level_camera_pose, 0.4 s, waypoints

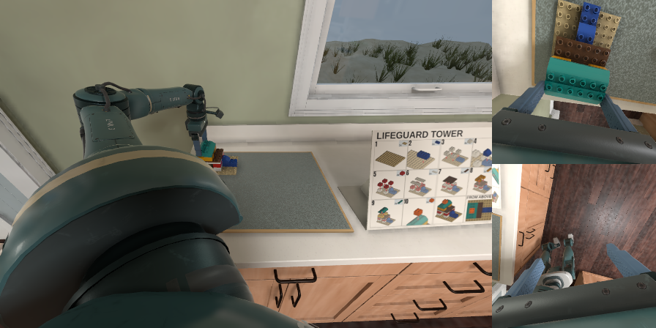R 445 34 -123, 0 100 0, 54 0 -84, 110. L -182 392 640, 0 100 0, -4 0 -100, 95. Base. Head 57 37. Camera 499, 0 60 80, 100 0 0
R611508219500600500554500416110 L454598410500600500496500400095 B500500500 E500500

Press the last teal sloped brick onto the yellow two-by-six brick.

L454599410500600500496500400085
